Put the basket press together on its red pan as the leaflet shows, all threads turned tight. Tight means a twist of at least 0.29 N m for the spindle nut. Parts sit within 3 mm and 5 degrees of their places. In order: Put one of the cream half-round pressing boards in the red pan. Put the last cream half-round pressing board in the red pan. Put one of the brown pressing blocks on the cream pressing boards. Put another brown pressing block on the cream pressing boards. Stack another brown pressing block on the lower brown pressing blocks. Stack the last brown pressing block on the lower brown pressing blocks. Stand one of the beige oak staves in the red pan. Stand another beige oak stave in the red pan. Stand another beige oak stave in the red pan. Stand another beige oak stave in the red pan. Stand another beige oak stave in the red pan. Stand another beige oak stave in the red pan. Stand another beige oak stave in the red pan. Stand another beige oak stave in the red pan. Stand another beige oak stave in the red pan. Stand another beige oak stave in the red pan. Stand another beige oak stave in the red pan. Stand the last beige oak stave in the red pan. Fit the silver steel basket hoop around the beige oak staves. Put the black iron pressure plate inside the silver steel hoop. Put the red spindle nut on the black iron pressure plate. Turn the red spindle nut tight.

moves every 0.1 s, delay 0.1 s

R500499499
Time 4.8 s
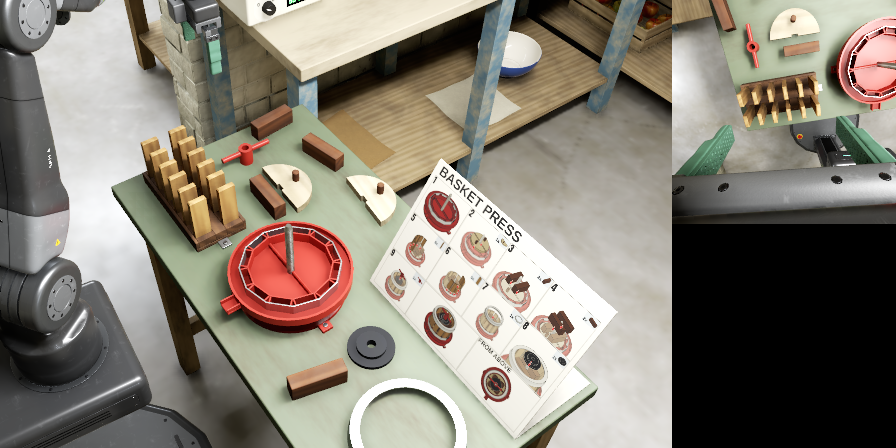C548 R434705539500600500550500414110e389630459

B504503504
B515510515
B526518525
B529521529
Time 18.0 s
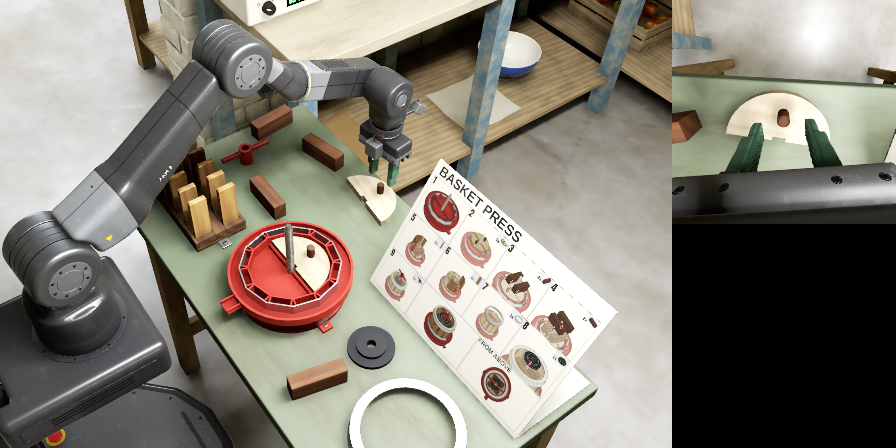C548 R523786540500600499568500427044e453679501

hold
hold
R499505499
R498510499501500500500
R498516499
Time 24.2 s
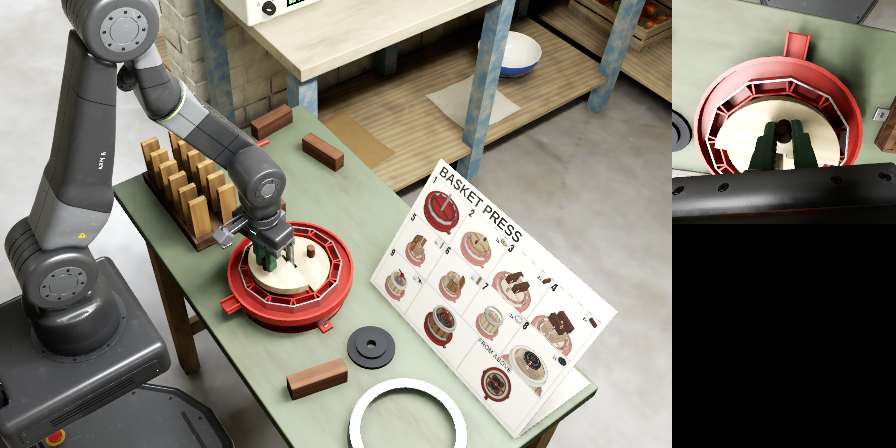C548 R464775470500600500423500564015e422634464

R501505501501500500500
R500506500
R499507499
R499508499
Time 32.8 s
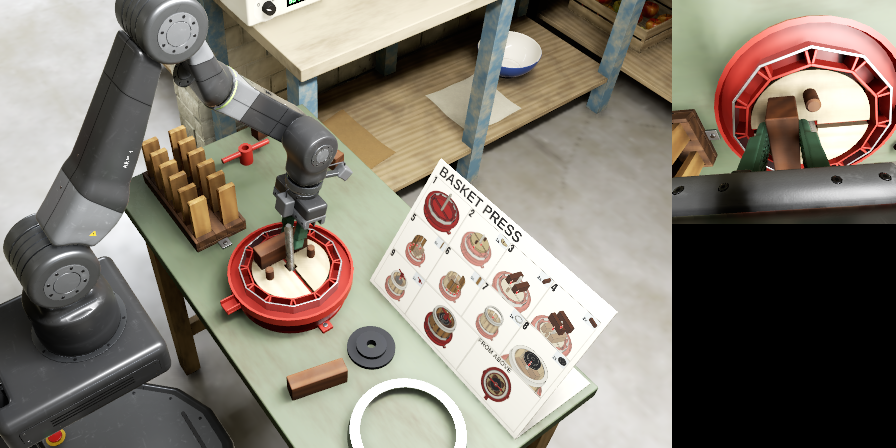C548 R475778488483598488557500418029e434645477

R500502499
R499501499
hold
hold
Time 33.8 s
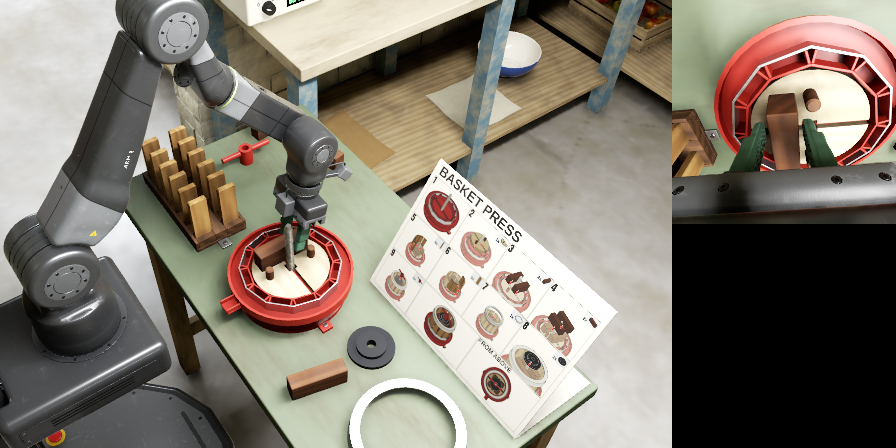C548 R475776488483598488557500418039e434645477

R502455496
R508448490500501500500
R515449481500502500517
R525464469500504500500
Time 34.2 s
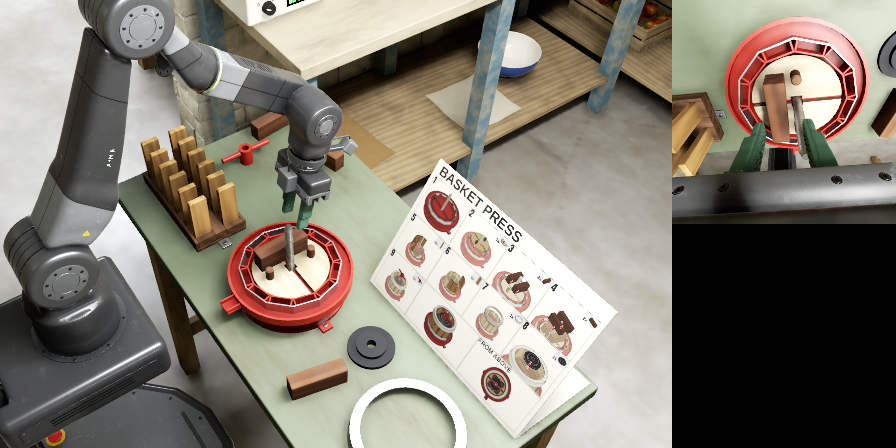C548 R479754483483598488556500417039e423635466

R533483460500505500500
R535501453500506500500
R531511449500506500500
R523514445500506500500
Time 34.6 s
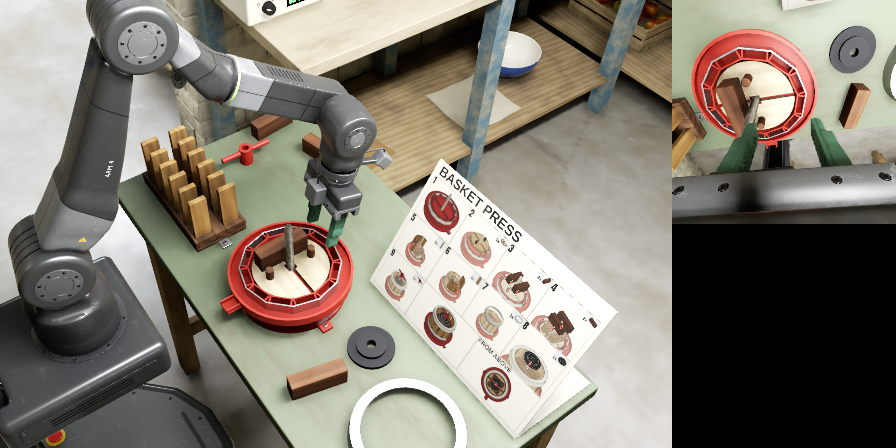C548 R493752464482598491548501412056e432637458

R514515442499506500500
R504516441499506499500
R496518443500505499500
R493528449500504500500
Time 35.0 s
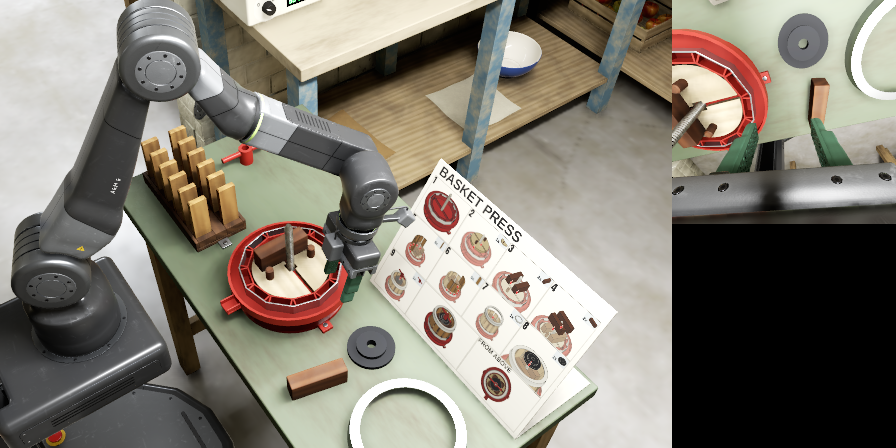C548 R496759439481598493541501409056e439640448

R494539457499504500500
R495547471499503499500
R496547483499502499500
R498539492
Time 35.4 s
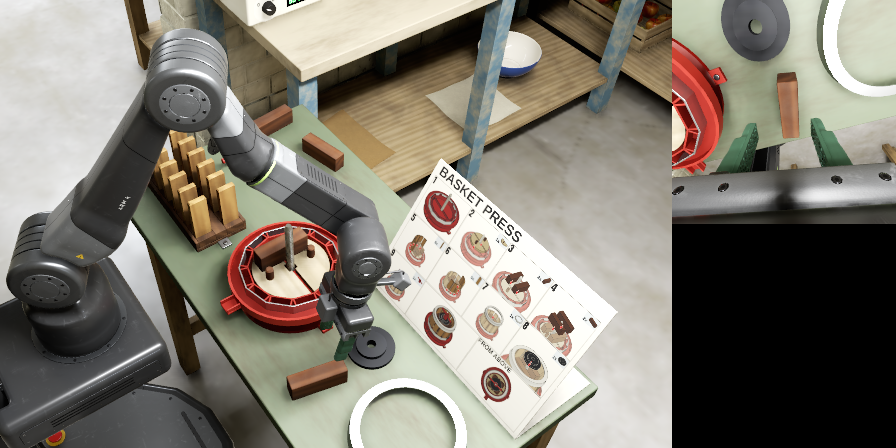C548 R494778425481598493536500407056e450648442

R499527497
R498513500
R498503501
hold
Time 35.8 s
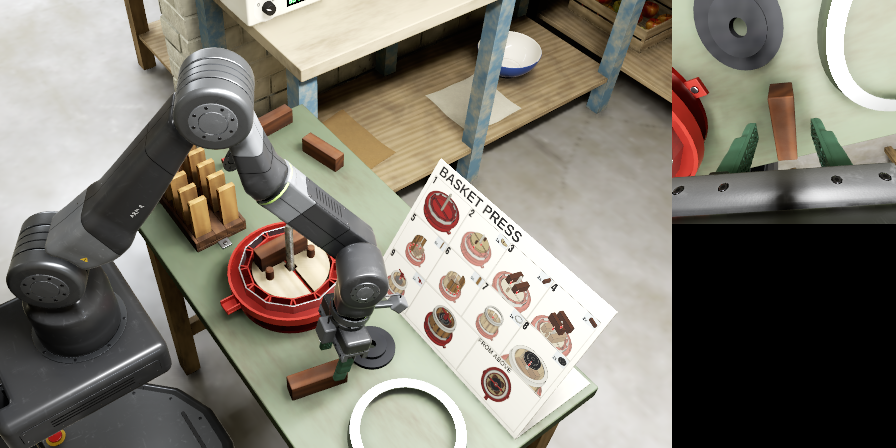C548 R494786424481598493536500407056e455652442

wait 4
R499499501
hold
hold
hold
R497505500
R497511500
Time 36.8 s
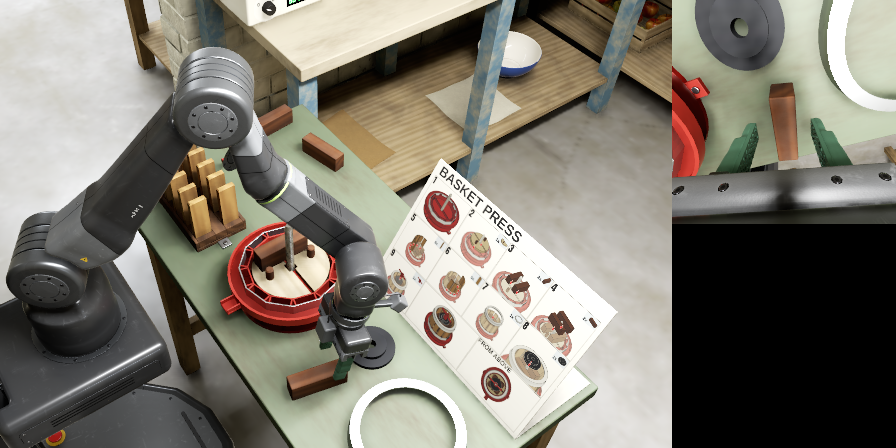C548 R494786424481598492536500407056e456653442

R498516500
R498519500
R498518500
R499513500
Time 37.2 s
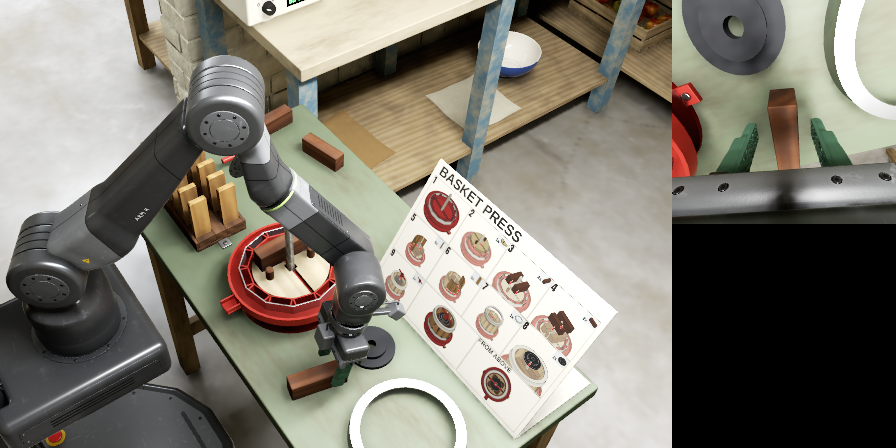C548 R494794424481598492536500407056e460657443

R499506500
hold
hold
R499499500500500500460
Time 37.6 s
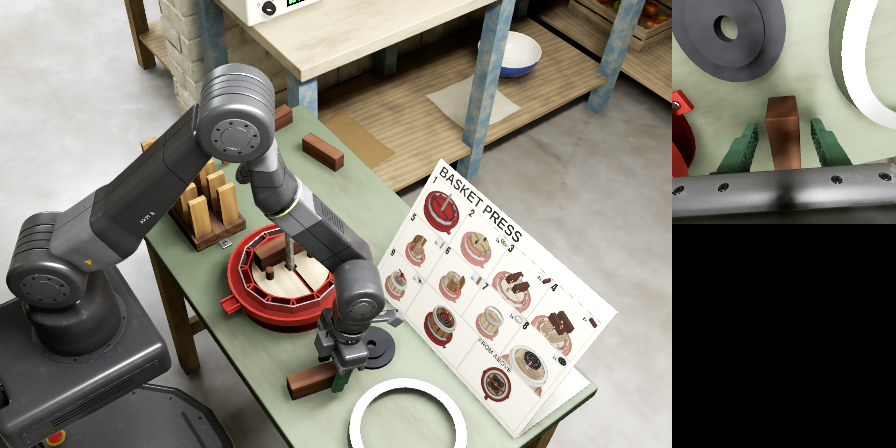C548 R494796424481598492536500407056e461658443

R499499500500500500460
R499499500500500500460
hold
R499499501500500500460
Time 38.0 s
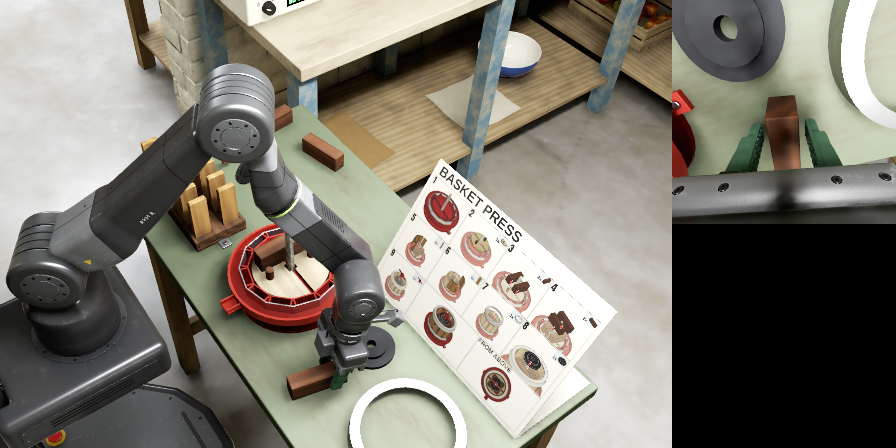C548 R494796424481598493536500407029e462659442

R498499501500500500490
R498499500500500500490
R499499500500500500490
R499499500
hold
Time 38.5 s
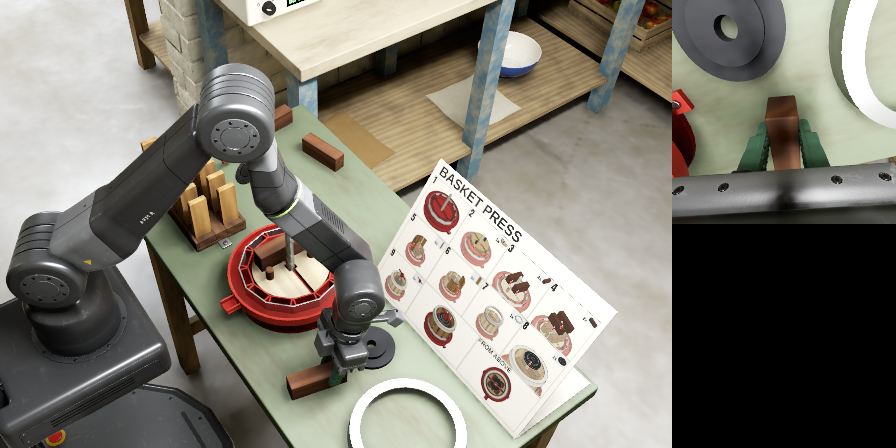C548 R494796424480598493536500407029e462659443

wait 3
R499490500
R499480503500499500500
R499473514500497500500
R499470528500495500500
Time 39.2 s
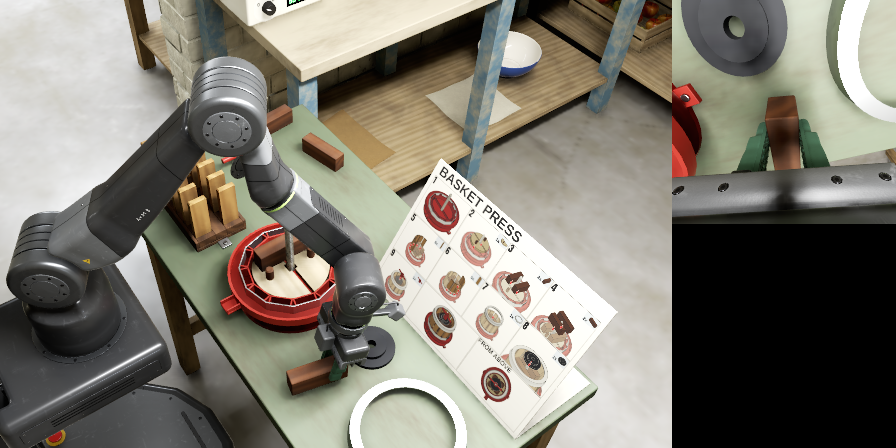C548 R494789426481598492538500408029e457654444

R500468540500492500500
R500468547500491500500
R499470551500491500500
R496473552500491500500
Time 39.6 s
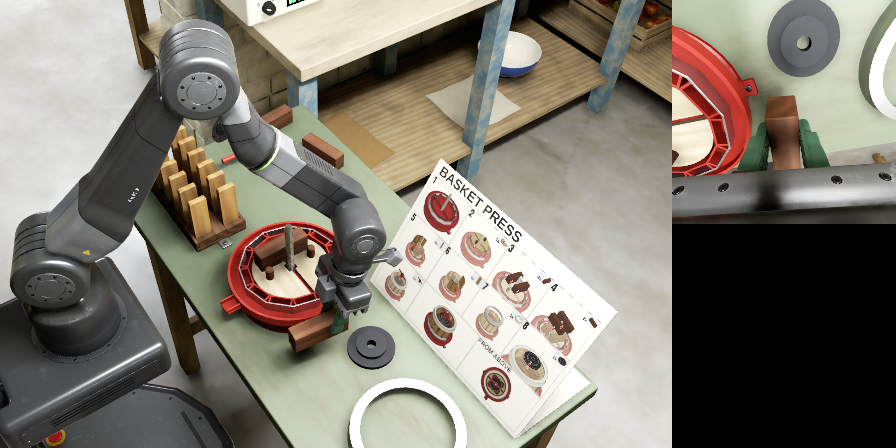C548 R494776446482598489549500413029e447647455

R490480553501492500500
R485488551501494500500
R482498543500496500500
R480506533
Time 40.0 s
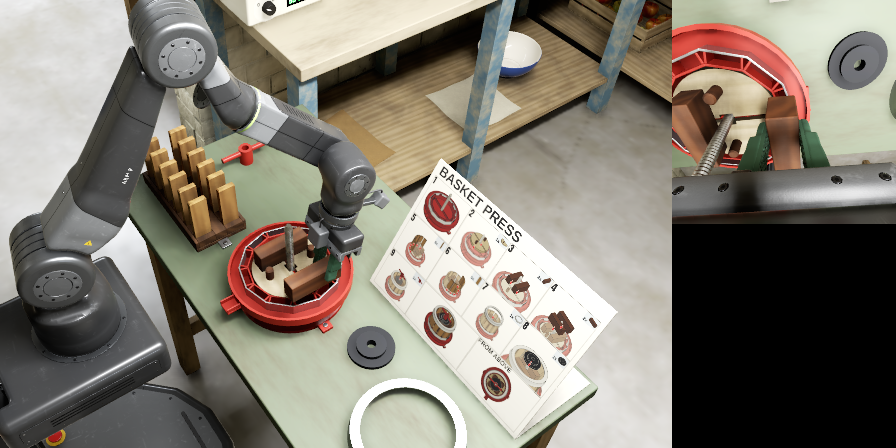C548 R489771467483598488558499418029e439643465

R484511521
R491511512
R495506505
R498501501
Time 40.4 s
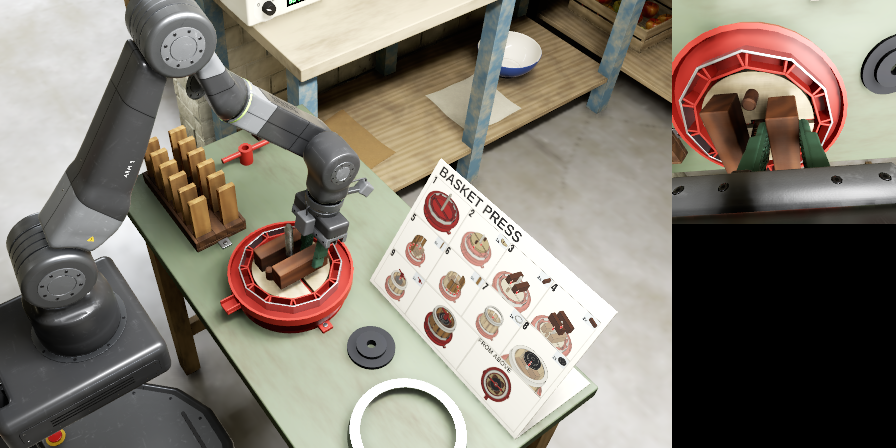C548 R484775474483598488558500418029e438645469

hold
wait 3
R500499499
hold
hold
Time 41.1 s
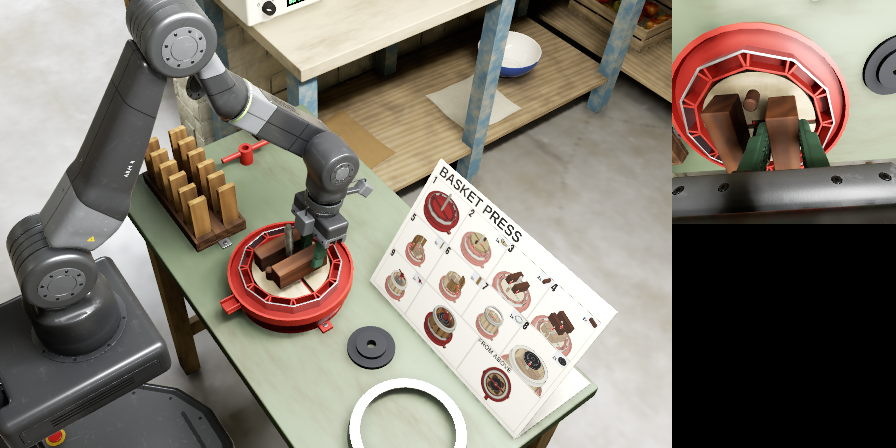C548 R485775474483598488558500418029e439645469

hold
R498501500
R497503501
R498504501
R498505501
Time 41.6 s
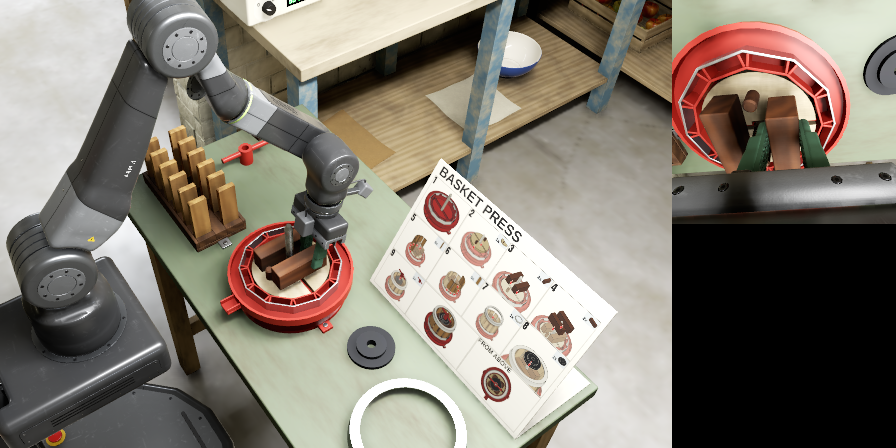C548 R484776474483598488558500418029e439645470

R499505500501501500500
R499505500
R499504500500500500500
R499503500500500500510
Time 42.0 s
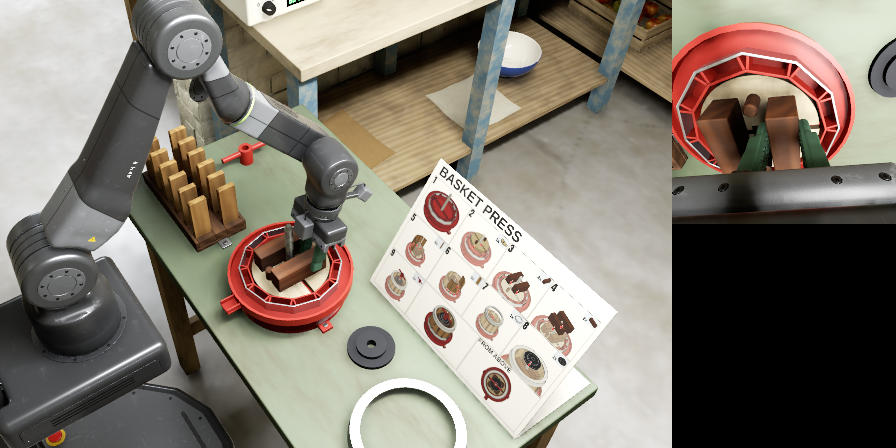C548 R484779474483598489557500418029e440646471

R499501499500500500500
R499500499
hold
hold
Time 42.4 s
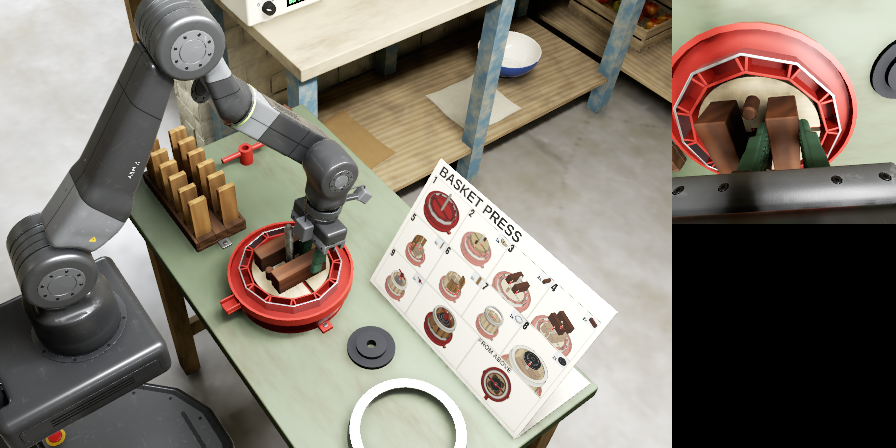C548 R484779474483598488557500418039e441647471

hold
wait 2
R499490500
R499480500
R500468502500501500500
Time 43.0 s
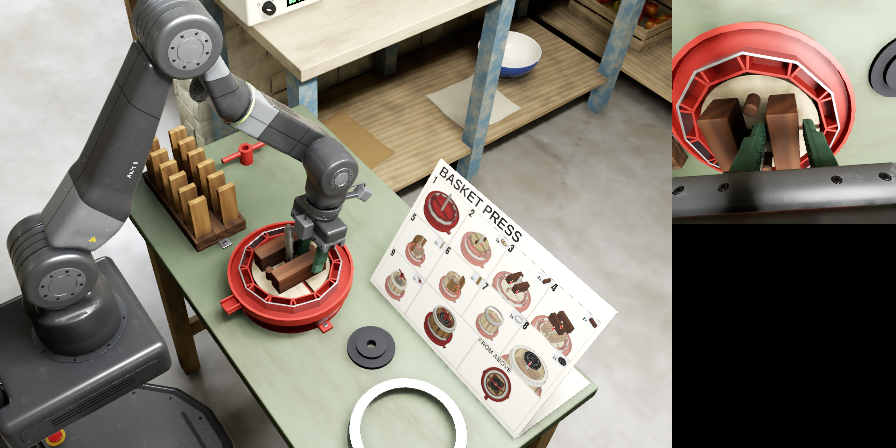C548 R484775474483598489557500418039e438645469

R500459506500502500517
R500453517500507499500
R502455529501512498500
R504472543501517498500
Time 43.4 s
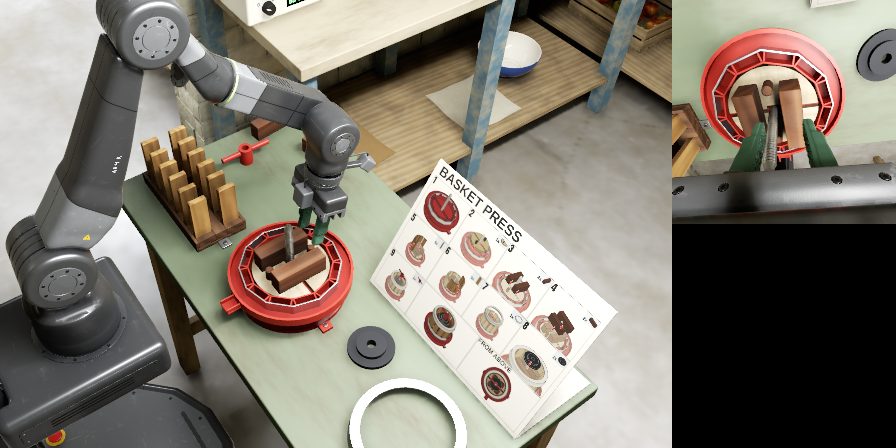C548 R485757482484598491548500412051e428638466

R505491553501522498500
R505507558501524497500
R505517557502523496500
R505522555501523496500
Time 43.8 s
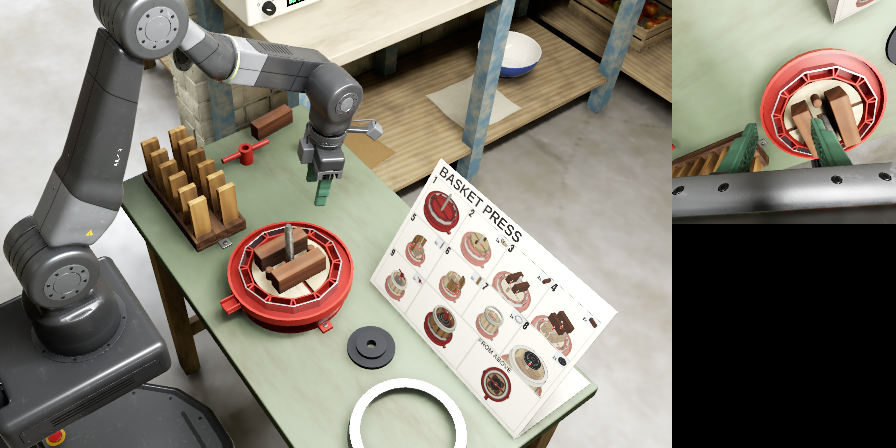C548 R487758506486599497517500401056e429642476

R506523555501523496500
R506523555501523496500
R506523555500523496500
R506523555500523496500
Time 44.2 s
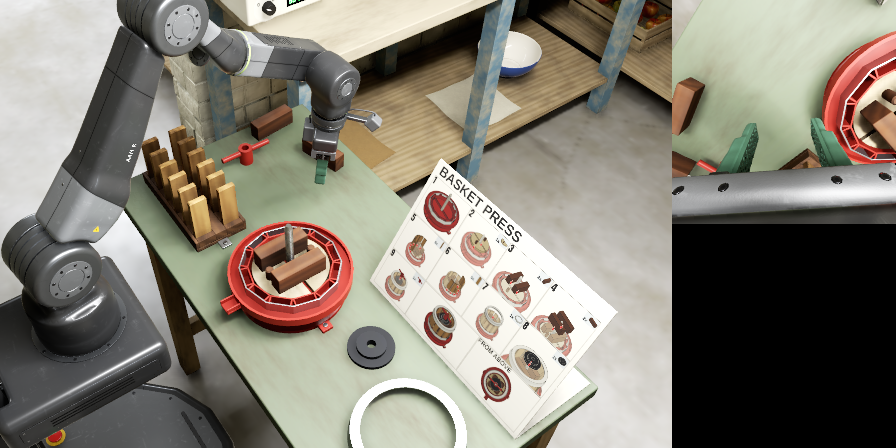C548 R490767530492600501482499402056e433652490

R506523554500523496500
R507523553500523497500
R507523553499522497500
R506523548499520497500
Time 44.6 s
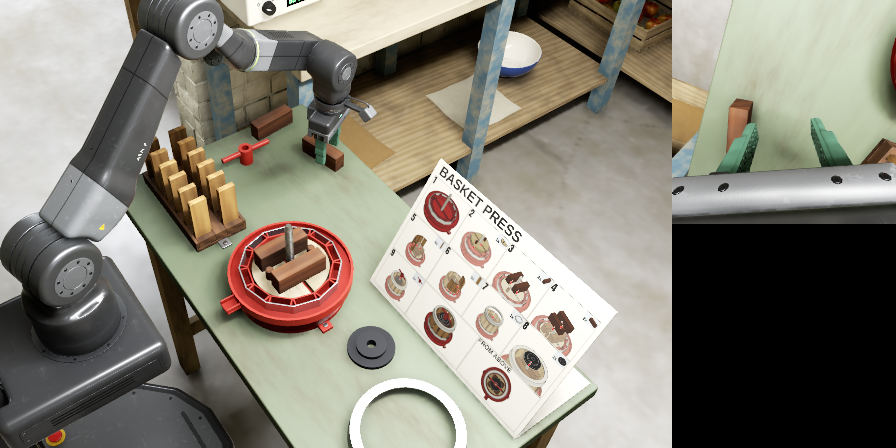C548 R493777554497600501450499414056e436665505

R504522541499518497500
R503518529499513498500
R502514517500508498500
R501507507
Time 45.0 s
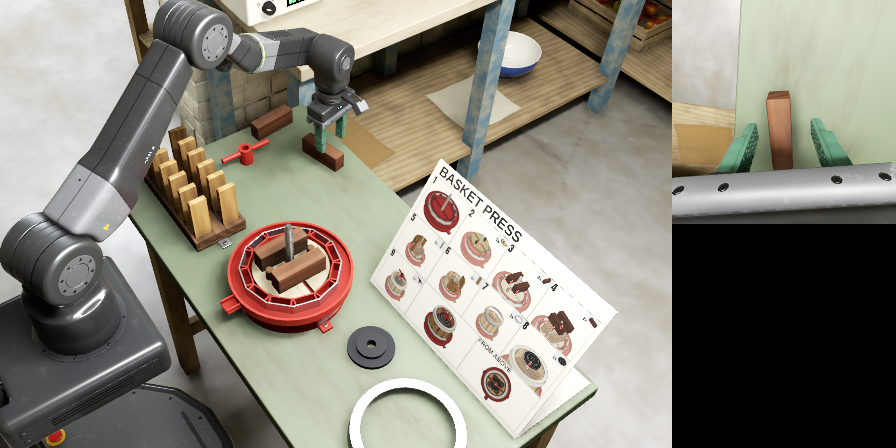C548 R495786568500600499433499426056e437677515

hold
R500499499
hold
hold
hold
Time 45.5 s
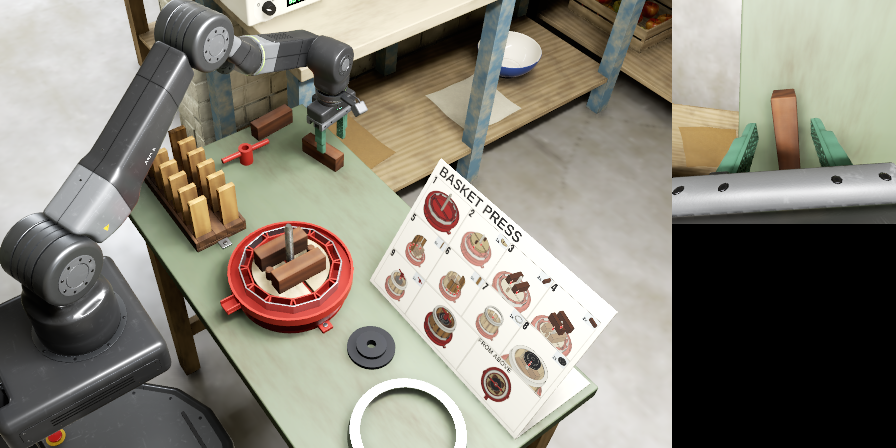C548 R495786568500600500433500426056e436678515

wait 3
R500504498
R500509497500501501500
R500515497
R500519498
R500517499
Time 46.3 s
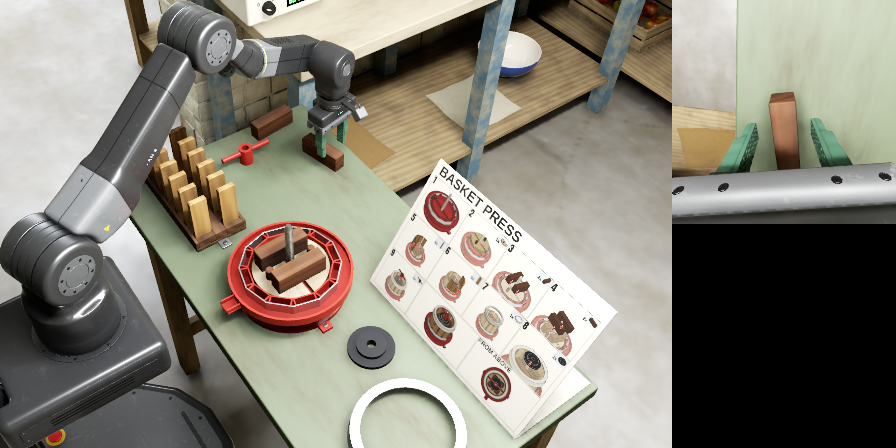C548 R495792568499600500432499427056e438681516

R500512499
hold
R499501499
R499499499500500500460
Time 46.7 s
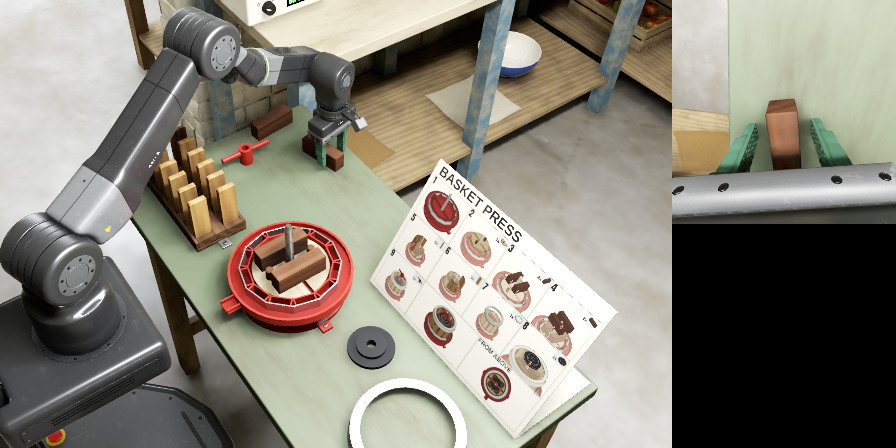C548 R495796567499600500432500427056e439683517

R500499499500500500460
R500499499500500500460
R500499499500500500460
R499499499500500500490
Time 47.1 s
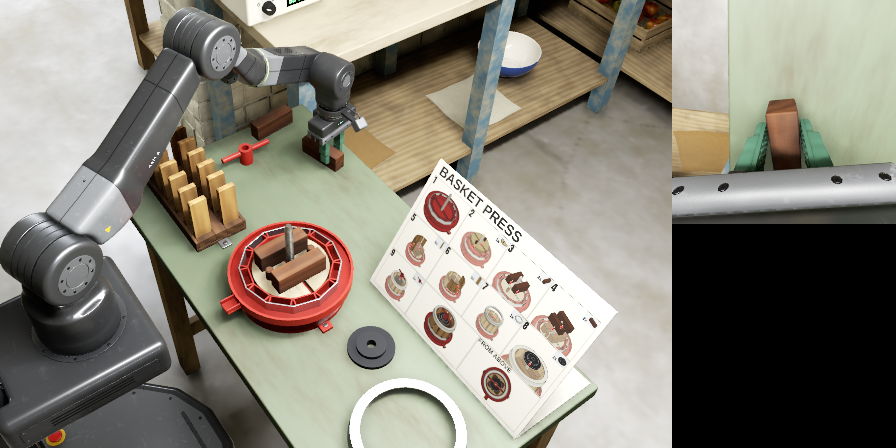C548 R495796567499600500432499427029e439684517

R499499499500500499490
R500499499500500500490
R500499499
hold
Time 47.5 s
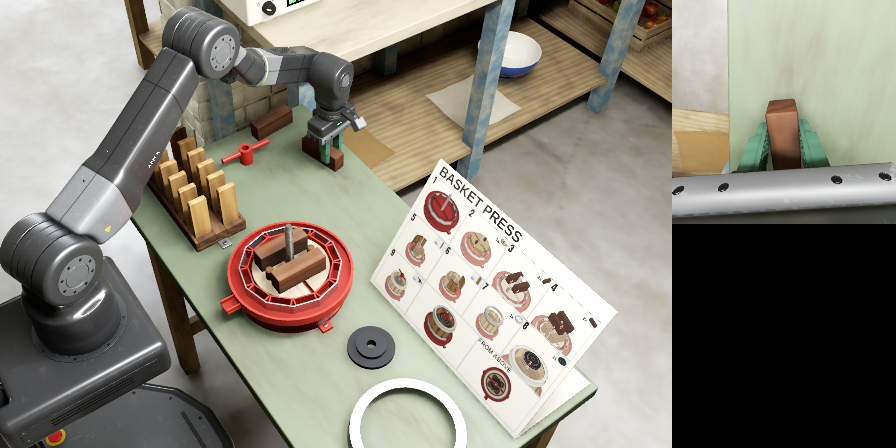C548 R495796567499600500432499427029e439684517

hold
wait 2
R499490499
R499481496
R499476483501501499500
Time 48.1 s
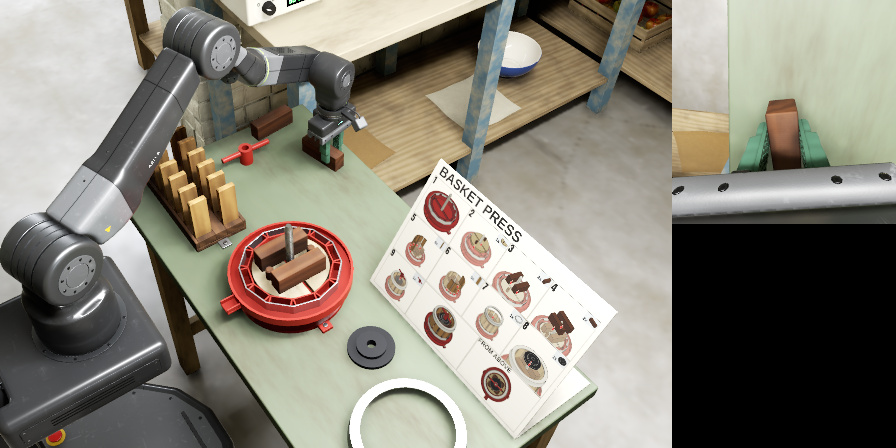C548 R495794567499600500432499427029e438681516

R499476467500502500500
R499476454500503500500
R498478446500504500500
R498480443500504500500
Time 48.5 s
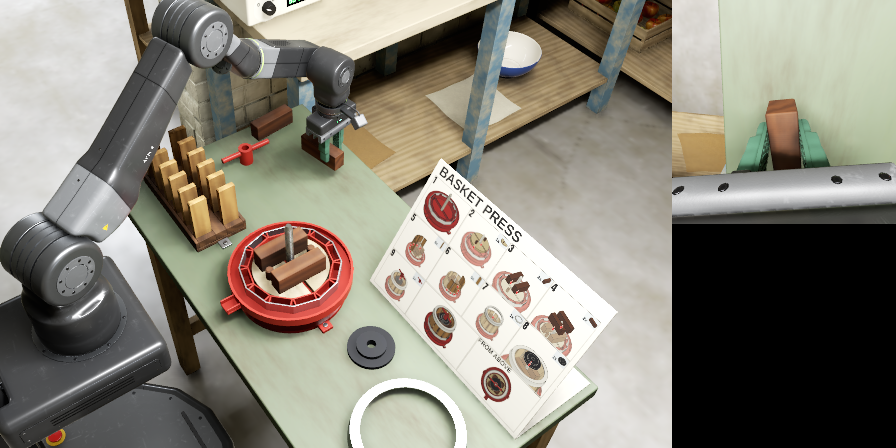C548 R494784552500600500430500429029e437666505

R498481443500504500500
R498482443500504500500
R497482443499504501500
R497482443499504501500
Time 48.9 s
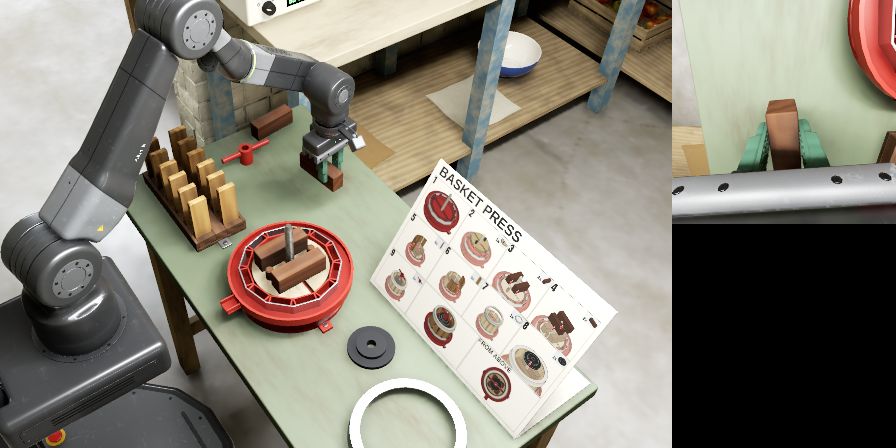C548 R493776528500600501425501433029e435653490

R497481443500504500500
R498481443500504500500
R497482443499504500500
R496484444499504500500
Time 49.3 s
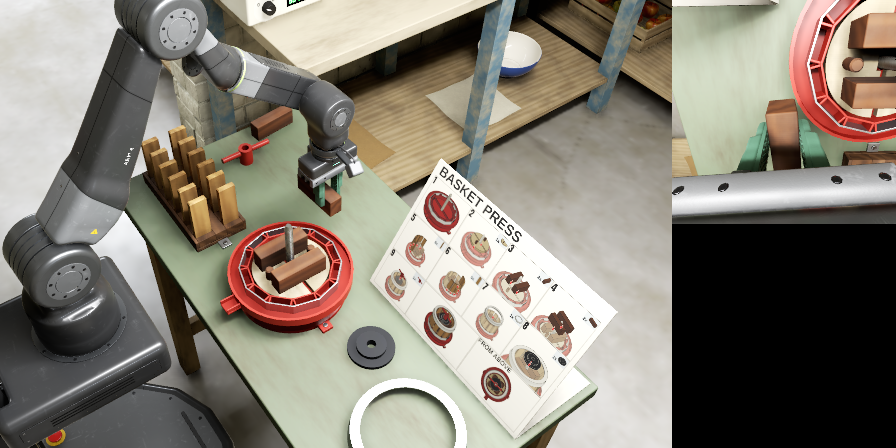C548 R492768503500600501421500438029e432643475

R494485446500504500500
R490489454500503500500
R486494465499502500500
R486502479
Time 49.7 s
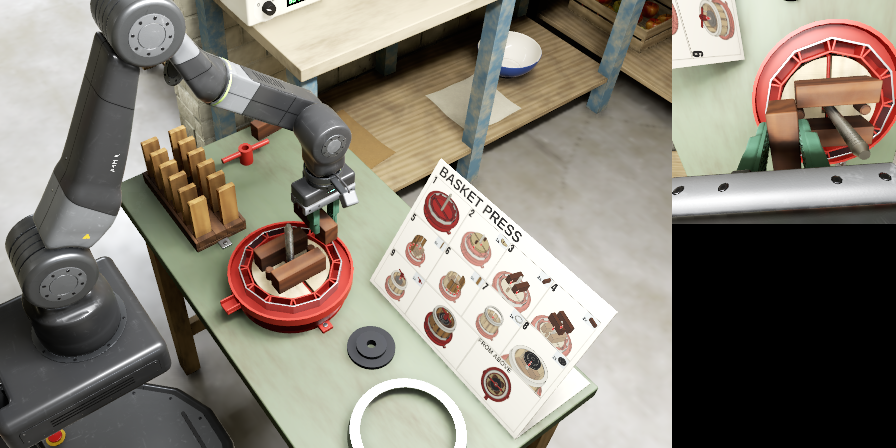C548 R489763481500600501418500442029e427637464

R490507489
R494506496
hold
hold
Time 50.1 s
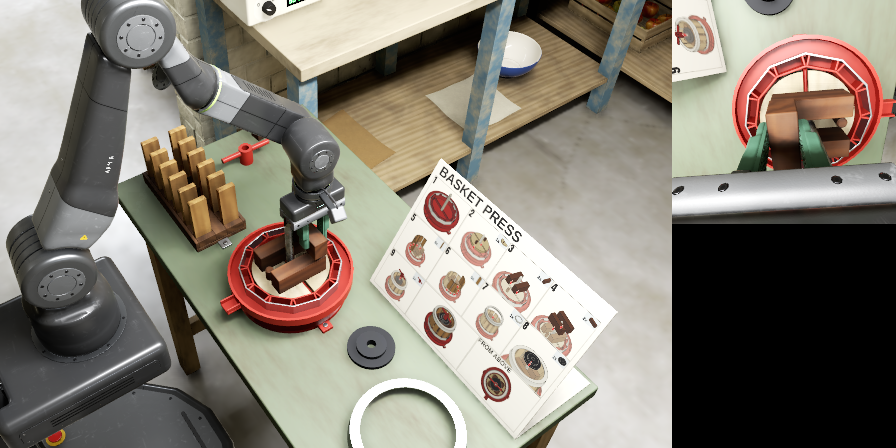C548 R486765477500600500418500442029e427636463

hold
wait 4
R498501500
R497503499
R497505499
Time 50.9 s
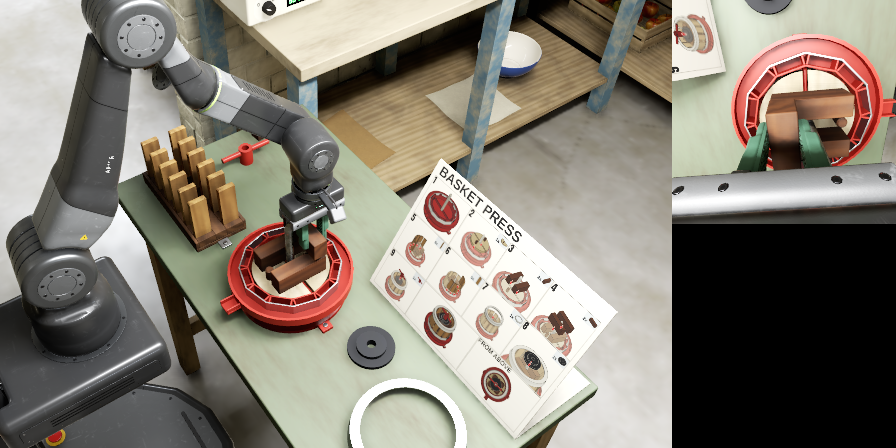C548 R485766477500600500418500442029e427636464

R498506499501500500500
R499505500
R499503500500500500510
R499502500
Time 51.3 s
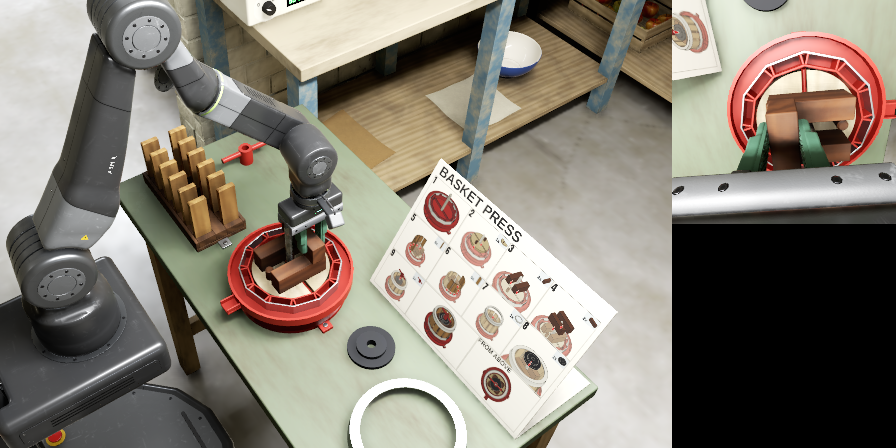C548 R485768477500600500418500443029e429637464

hold
hold
hold
hold
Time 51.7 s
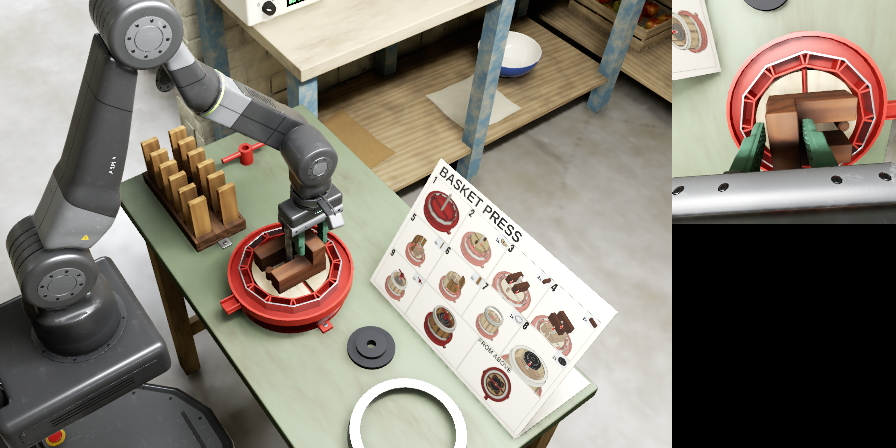C548 R485769477500600500418500442039e429638464

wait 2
R499489499
R499477500
R498463502
R497453505500498500517
